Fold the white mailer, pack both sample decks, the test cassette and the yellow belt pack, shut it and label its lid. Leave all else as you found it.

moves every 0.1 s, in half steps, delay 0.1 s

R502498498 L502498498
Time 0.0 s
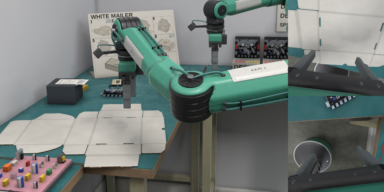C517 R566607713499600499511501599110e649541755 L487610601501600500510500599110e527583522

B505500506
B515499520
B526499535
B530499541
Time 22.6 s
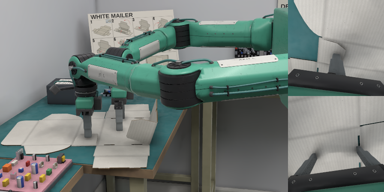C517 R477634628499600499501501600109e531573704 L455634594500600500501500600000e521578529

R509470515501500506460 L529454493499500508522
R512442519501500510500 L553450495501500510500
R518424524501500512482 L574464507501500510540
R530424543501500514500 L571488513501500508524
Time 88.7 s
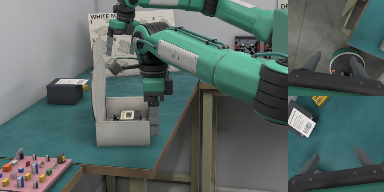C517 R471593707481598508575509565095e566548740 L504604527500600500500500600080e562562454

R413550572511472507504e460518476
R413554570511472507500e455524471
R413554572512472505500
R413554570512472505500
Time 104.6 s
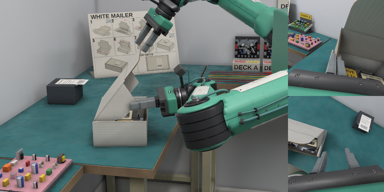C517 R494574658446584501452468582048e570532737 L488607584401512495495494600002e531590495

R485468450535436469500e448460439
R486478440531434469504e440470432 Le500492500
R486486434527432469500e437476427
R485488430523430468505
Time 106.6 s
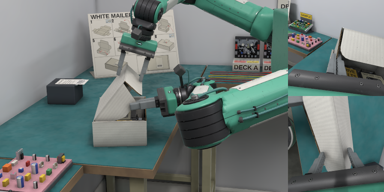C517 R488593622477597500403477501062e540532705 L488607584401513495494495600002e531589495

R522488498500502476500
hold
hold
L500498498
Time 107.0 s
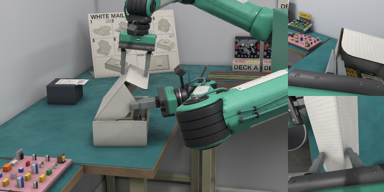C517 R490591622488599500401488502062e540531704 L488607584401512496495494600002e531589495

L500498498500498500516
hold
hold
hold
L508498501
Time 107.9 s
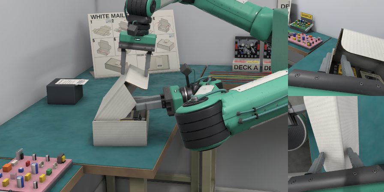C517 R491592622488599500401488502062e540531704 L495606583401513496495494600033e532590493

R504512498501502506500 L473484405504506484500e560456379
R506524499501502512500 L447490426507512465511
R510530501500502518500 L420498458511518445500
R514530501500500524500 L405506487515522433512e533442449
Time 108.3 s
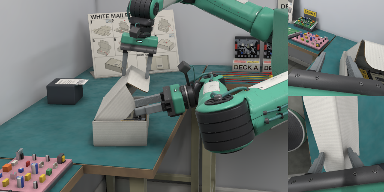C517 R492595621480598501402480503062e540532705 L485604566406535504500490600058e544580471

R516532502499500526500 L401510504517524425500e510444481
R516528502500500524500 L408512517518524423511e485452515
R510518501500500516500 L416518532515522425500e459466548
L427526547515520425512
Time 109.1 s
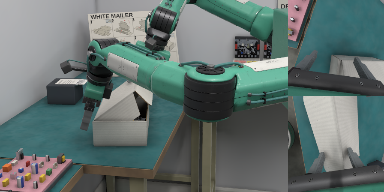C517 R494600621464593501407464503062e542531707 L455614580483592535506466594100e528572498

L492536604503508470500
L505530611e475510610
L515528612
R502500500 L518524604500498502500
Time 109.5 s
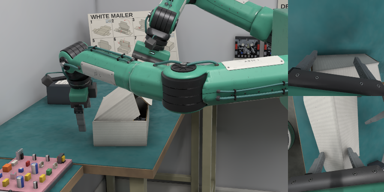C517 R494601621464593501407464503062e542531707 L454622603502593537503463593100e522575522

R496508500501500510500 L525518571
R488518501502500520491 L529506531
R480522500501500530500 L522500502
R480522500501500532494e494506495
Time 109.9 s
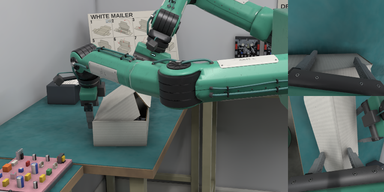C517 R493603622456590502410456503054e541532707 L459625615502593537503463593100e522577526

R490522499500500516500 L504500498
R504524500501500492503
R514526499501500470500
R520522500500500456504
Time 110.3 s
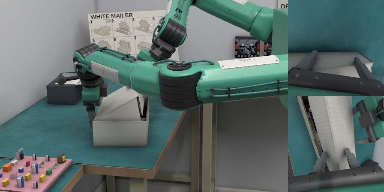C517 R492607622451587502413451503053e540533707 L459625615501593537503463593100e521577526

R522522498499500466500
R524526498499500486496
R522530498
R518528498500500496492
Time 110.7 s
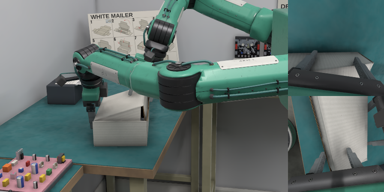C517 R495612622467594501406467503055e539536707 L459625615502593537503463593100e521577526

R514530499501500494500e492512495
R510528499501500494500
R506518499
R504508498
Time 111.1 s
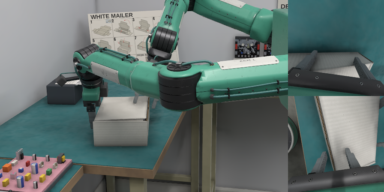C517 R498618622470595501405470503050e538538706 L459625615502593537503463593100e522577526

hold
R502500498500500498500
hold
hold
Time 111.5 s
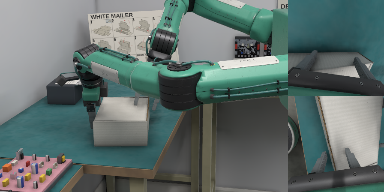C517 R498618622471596501404471503050e538538706 L459625615502593537503463593100e522577526

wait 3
L504496498
hold
hold
R499476532499500508497
R491454567500502516500
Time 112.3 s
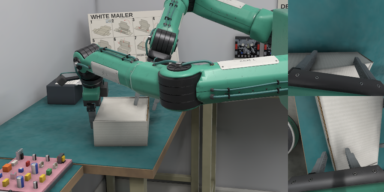C517 R497617623469595501405469503049e539538708 L460625615502593537503463593100e522577525

R484452597502502522500e560488582
R478468606503504526500e564498583
R469478612503504530500e568512583
R465480609503504530496e567522577
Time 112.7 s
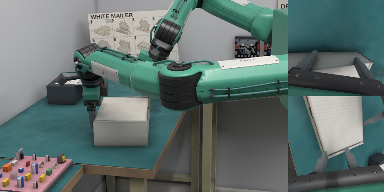C517 R493610645452588503412452505047e553537726 L460625615502593537503463593100e522577525

R460482605503504530500e563530571
R450486600503502530500e558534562
R440492597505502531500e549538551
R433494592503504532497e539536536
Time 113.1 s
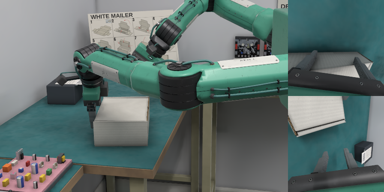C517 R482607667434575506425434505043e566544740 L460625615502593537503463593100e522577525

R427498585503504530500
R424500583503502530500
R422502583503502530500
R421502585501502532496
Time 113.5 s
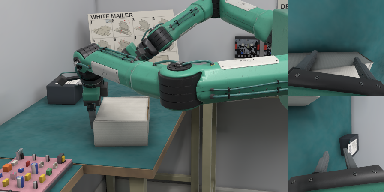C517 R466608685420559509441419505040e572552745 L460625615502593537503463593100e522577525

R422500583501502532500
R428500577501502530500e498532504
R455498548502502518500e494516499
R484496517e494502497
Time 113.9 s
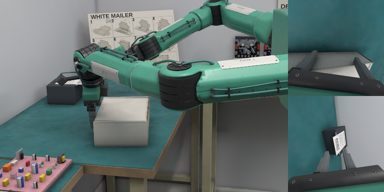C517 R452608701411543511457410505036e574558747 L460625615502593537503463593100e522577525

R498494498500500502500
hold
hold
L499492494500502502491
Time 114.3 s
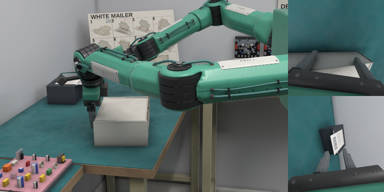C517 R452608701410543511458410505036e574558747 L460625615502593537503463593100e522577525

L479468468501514510500
L464440438502528520489e503470468
R502496496 L474428419503544532500e508470436
L504434416502558540491e517478409
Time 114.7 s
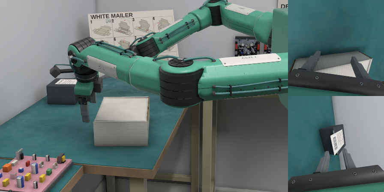C517 R452608701410543511458410505036e573557747 L454615605496592538526464590084e522572517

L544452424498564544500
L577466435496564546492
L600480441493564548500
L610486444491562547492e553506389
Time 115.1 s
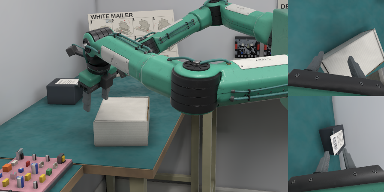C517 R452608701410543511458410505036e574558747 L467607590483590541572483567067e530571493

L616488447489562547500e558500395
L613492459487562547491e557498411
L607502490485562547500
L597516520484556545500
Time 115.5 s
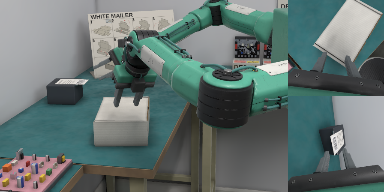C517 R452608701410543511458410505036e573558747 L490606583471585543594518529050e541571474

L562538524489536527500
L525548510495514510500
L504536498
hold
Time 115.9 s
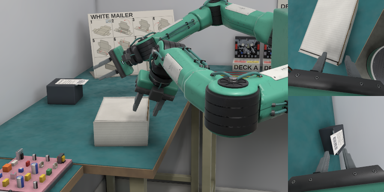C517 R452608701410543511458410505036e573558747 L498614586467584543594531512050e542575473

hold
hold
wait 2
R502496498
R504494498
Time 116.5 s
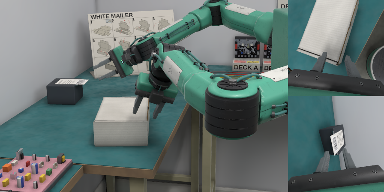C517 R452608701410543511458410505036e573557747 L498614586467584543594530513050e542575473

hold
hold
hold
R480516504500502502496
R461532508500502502492
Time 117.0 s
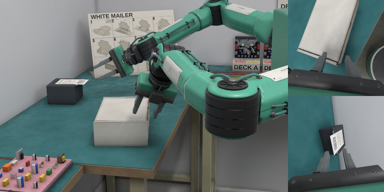C517 R452608701410543511458410505036e572558746 L498614586467584543594530513050e542575473

R455534506
R461522504500500500496
R468516503
R472514503
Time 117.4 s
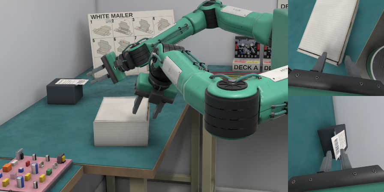C517 R442614703410542512458409506024e566560742 L498614586467584543594530513050e542575473

R482508502
hold
hold
R502496498500500500476
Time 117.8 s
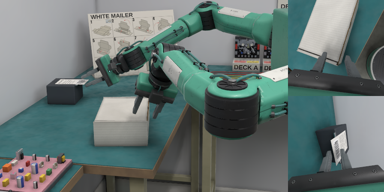C517 R439616704410542512458409506024e564561741 L498614586467584543594530513050e542575473

hold
hold
hold
hold
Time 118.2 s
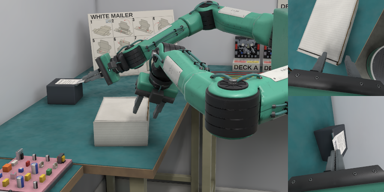C517 R439614704410541512459409506002e564561741 L498614586467584544594530513050e542575473

hold
R504510496500500496500
R508500497
R515488495
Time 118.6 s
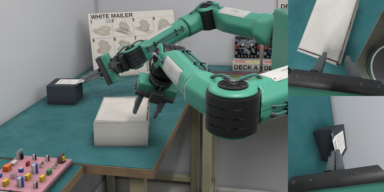C517 R439614704409540512460408505001e564561741 L498614586467584543594530513050e542575473

R525466494e512476505
R539440494e523464510
R547418491
R554416481
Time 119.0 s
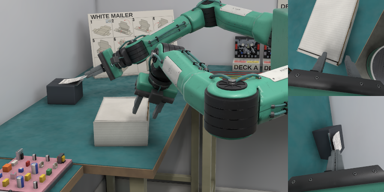C517 R444606703410542512459409506000e570555744 L498614586467584544594530513050e542575473

R559428456
R557452429500498500500
R555476409500496500500e487482489
R552490399500496500500e470482479
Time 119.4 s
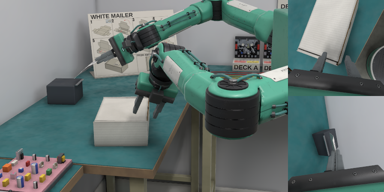C517 R456594692410542511458409505000e573551745 L498614586467584543594530513050e542575473

R548496396500496500500e460488474
R548498396500496500500e455490469
R548500398500496500500e451484463
R548498398500496500500e448484459
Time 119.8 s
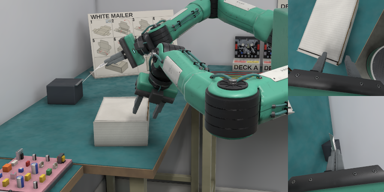C517 R466593671410542509458409504000e565548740 L498614586467584543594530513050e542575473

R548496396500496500500e443482450
R548498396500496500500e439482444
R550498396500496500500e438482438
R548498400500496500500e438486432
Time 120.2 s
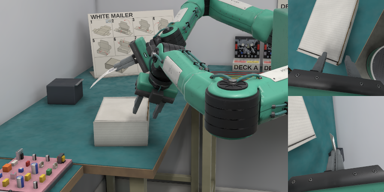C517 R475593650410542506458409502000e553544728 L498614586467584543594530513050e542575473

R548498400e437486424
R548500398500496500500e438488416
R548498396e439488410
R547498406500496500500e446492410
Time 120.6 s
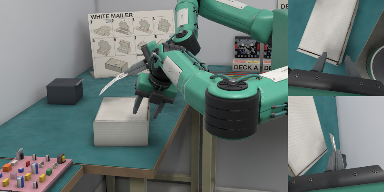C517 R486593626409542504458409501000e540541711 L498614586467584543594530513050e542575473

R532498439e467496443
Re488500479
R502498500
hold
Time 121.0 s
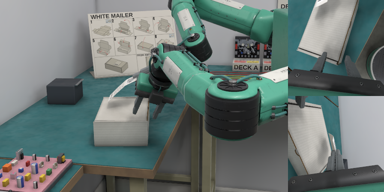C517 R490593618409542503458409501000e536541704 L498614585467584544594530513050e542575473

hold
hold
hold
R502500502
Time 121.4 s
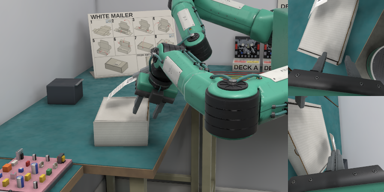C517 R490593618409542503458409501000e536541704 L498614585467584544594530513050e542575473

hold
hold
hold
R504522500
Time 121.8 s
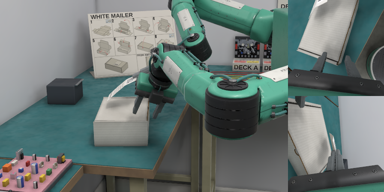C517 R490594618409542503458409501000e536541704 L498614585467584544594530513050e542575473

R506544501
R504548500
R504540500
R506534501e491520491
